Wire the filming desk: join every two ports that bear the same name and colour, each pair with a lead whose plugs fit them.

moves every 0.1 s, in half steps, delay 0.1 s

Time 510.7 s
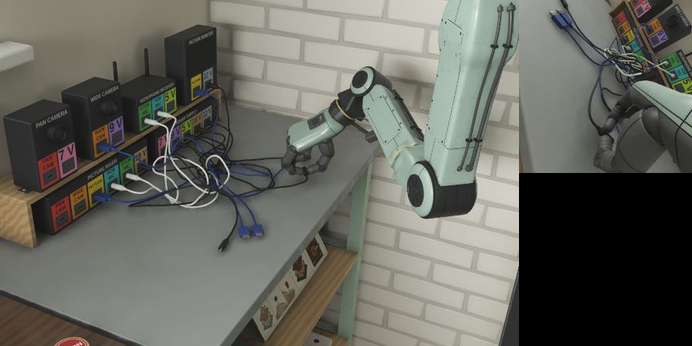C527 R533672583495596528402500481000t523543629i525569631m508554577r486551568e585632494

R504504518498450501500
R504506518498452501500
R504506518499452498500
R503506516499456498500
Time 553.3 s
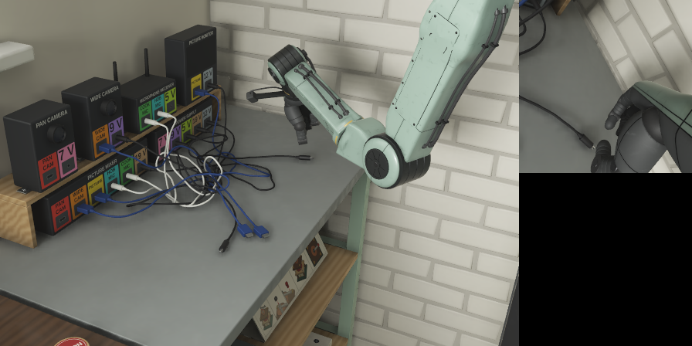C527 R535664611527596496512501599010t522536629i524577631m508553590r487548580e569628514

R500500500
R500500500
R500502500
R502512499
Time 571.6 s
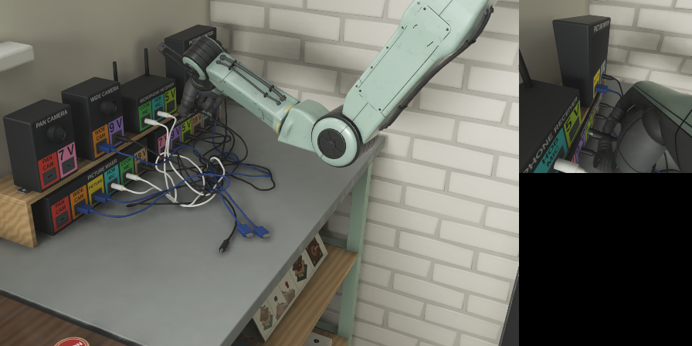C527 R464647609457587525550500587000t522542629i525566631m508554575r486551568e545619518

R478498509t501506497i501494497m500500501
R482500508497502499500t501505497
R489500506
R493498504i501495497
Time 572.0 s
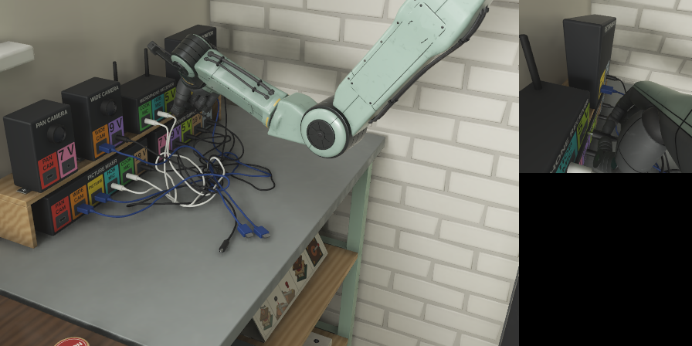C527 R460647611460588525552500585000t522542629i525566631m508554576r486551568e539615521

R494500502
R494500502
R494500502
Ri501494497
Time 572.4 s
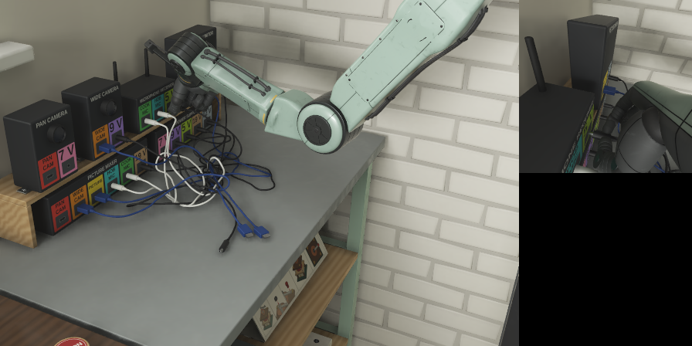C527 R459647612460589524553500585000t522541628i525566631m508554576r486551568e538614522

Rt501507497i501493497
Rt501508497i501492496
Rt502512495i502489494
Rt503520489i504482488m500500502r500500501
Rt505528483i506474481m500500501
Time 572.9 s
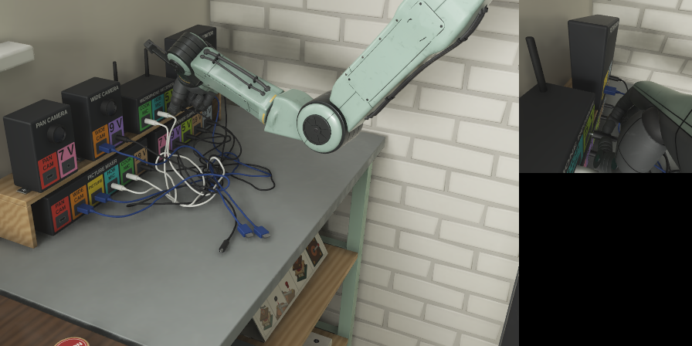C527 R459647612460588524553500585000t522542628i525566631m508554576r486551568e538614522

R497498503500502500500t505528482
Rt505529482i506473480m500500499
R493498504500502500500r500500499
R489498506500504500500
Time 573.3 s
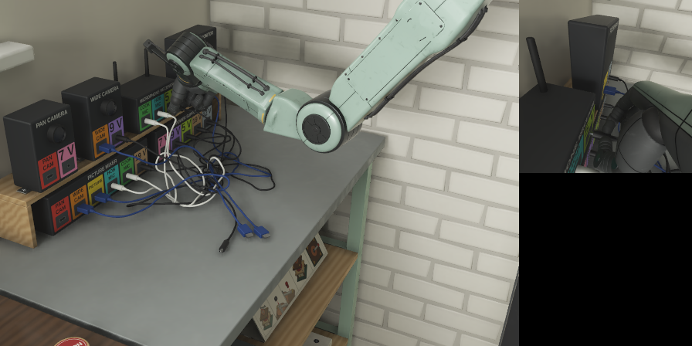C527 R458647612461589525553500585000t522542629i525566631m508554577r486551568e538614522

R488498508500506500500
R484498509
R480498511
R481500513500502500500
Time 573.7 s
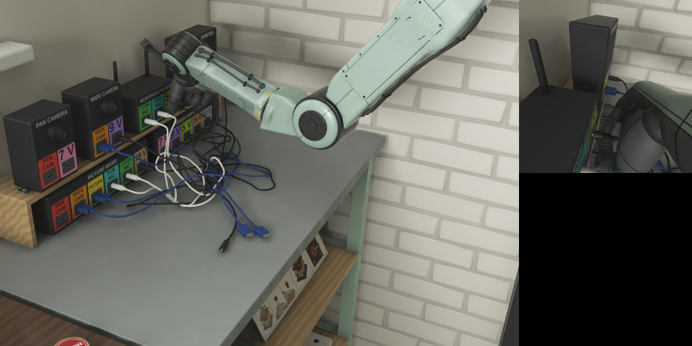C527 R457646613461589526555500583000t521543629i525566632m508554576r486551567e535612523

R482500510
hold
hold
hold
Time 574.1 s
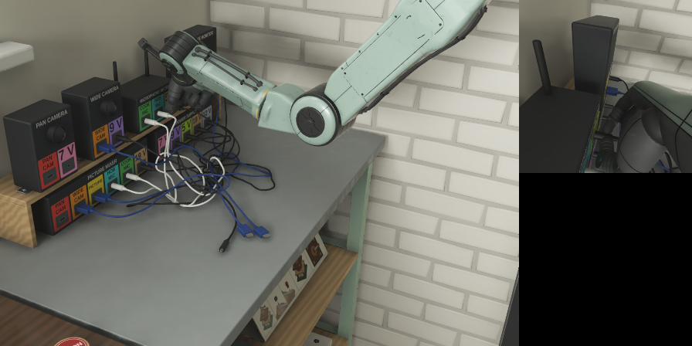C527 R456646613462589526556500583000t520543628i525566632m508554576r486551567e534611524

R492500507
R497502503
R498502501
R500502500
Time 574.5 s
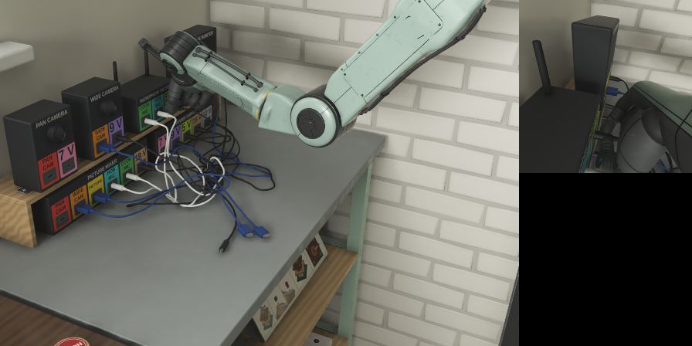C527 R456646613461588526556500583000t520543629i525566632m508554576r486551567e535612523

R500502500
hold
hold
Rt503515492i503485490
R496502501t499500500i500499500
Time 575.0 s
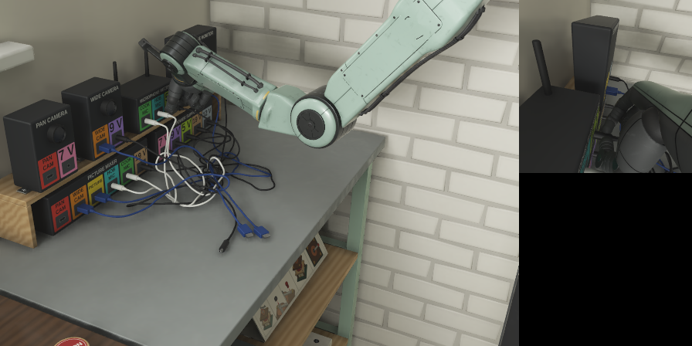C527 R457646613461589526556500583000t520543629i525566632m508554576r486551567e535612523

Rt500499500i500501500
R496502501
R500502500t500499500i500501500
R507502496t501499500i500501500
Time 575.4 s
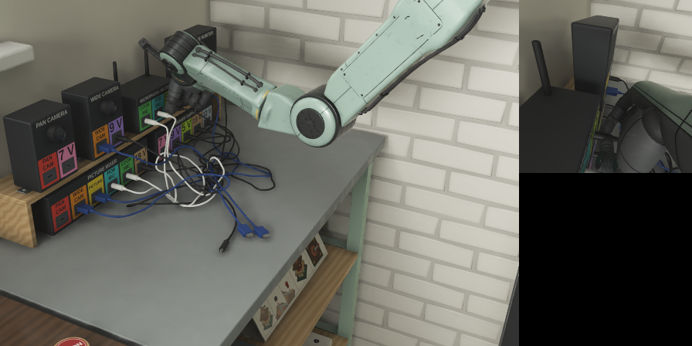C527 R456646613462589526556500583000t519542629i525568632m508554576r486551567e535612523

R520500489t501495500i500505500m500500501r500500501
R532494483t501491500i499510498m500499506r500498506
R544478479t502492500m500500507r500499506
R546462478t501498500i499504499m500500507r500499506
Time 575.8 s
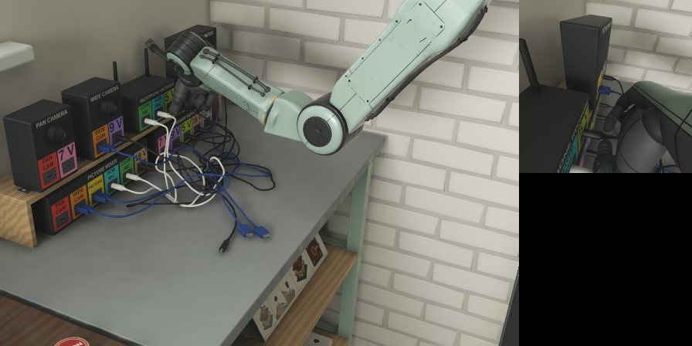C527 R462645610462589526556500583009t521535629i524574631m508553579r486550571e538615521

R538458481t501503500i500499500m500500507r500499506
R527462487t500504500m500499506r500499505
R513476494r500499504
R504494499m500500502
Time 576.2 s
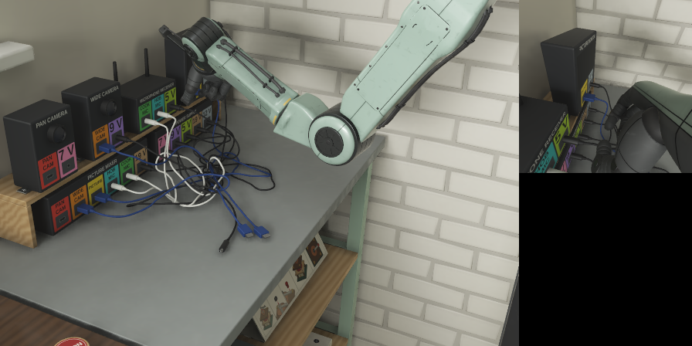C527 R469637607461588526556500583008t522537629i524575631m508552588r486549578e543618518

Rt500501500
Rr500500501
R502496499t500497500i499503500
R511486488500496500500t500493500i499506500
R523476475500488500500
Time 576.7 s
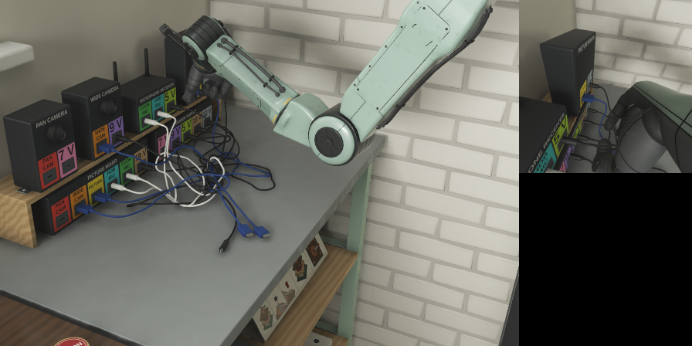C527 R469637606462589526556500583007t522538629i524576631m508553589r486549579e543618518

R530478463499468498500
R531488454499450496500
R532496449499440496500
R530502446498436494500
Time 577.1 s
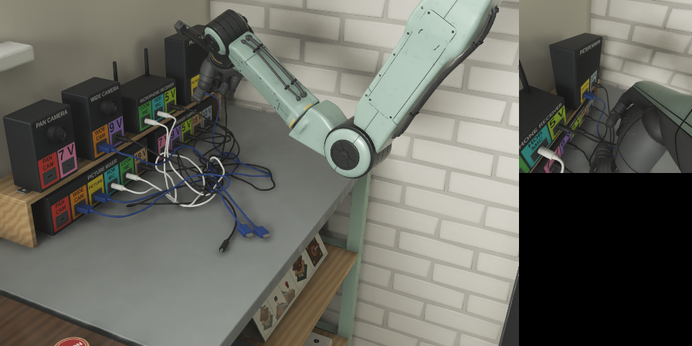C527 R475633598458589516536500593017t522531629i523581631m508553589r486549580e553624514

R528508444500434494500
R527512442501432496500
R527514441499432496500
R525516441501434496500
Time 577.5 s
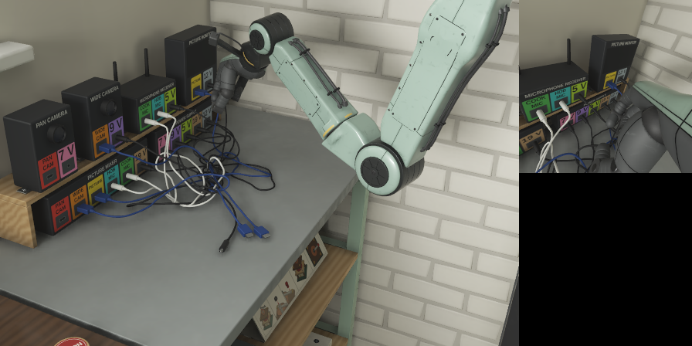C527 R481634585460591496487499599017t522531629i523581631m508553589r486549580e566629508

R523518444501434496500
R523520442501432496500
R523522442501432496500
R523524442503434495500
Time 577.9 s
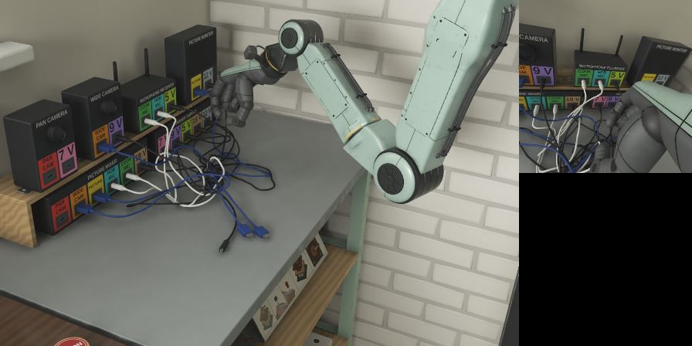C527 R487638571470593479440499580017t522531629i523581631m508553589r486549580e573630505

R522526440503434495500
R522528440503432497500
R520532441503432497500
R520534441503432497500
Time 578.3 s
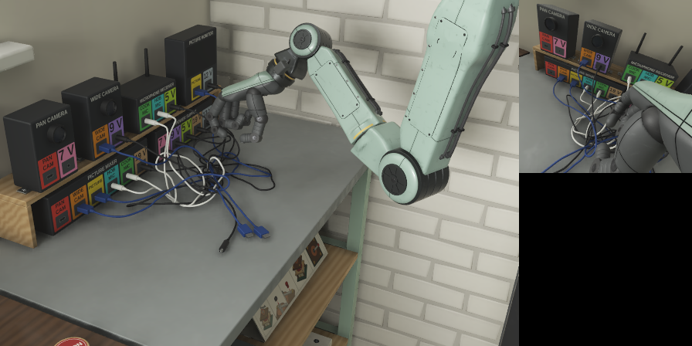C527 R493643558486595471408499540017t522531629i523581631m508553589r486549580e575631505

R520534441503434497500
R520536441503434497500
R520540439502434499500
R520544441502436499500
